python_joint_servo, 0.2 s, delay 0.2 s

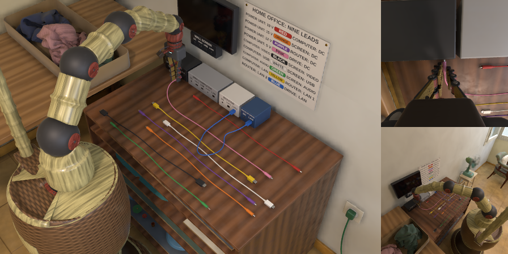R joints -21 45 35 45 0 56 21, 735 269 742, 0 -1 -100, 0 -100 1, 9. Torso joints 134. Base. Camera -301 -990 2063, 46 53 -71, 73 -68 -2
arm.servo_j([-0.365, 0.778, 0.613, 0.778, -0.005, 0.970, 0.372])
arm.gripper.move(0.009)
torso.move(0.134)
base.move(0.000, 0.000, 0.000)

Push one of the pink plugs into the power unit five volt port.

arm.servo_j([-0.360, 0.810, 0.589, 0.749, -0.005, 0.990, 0.368])
arm.gripper.move(0.005)
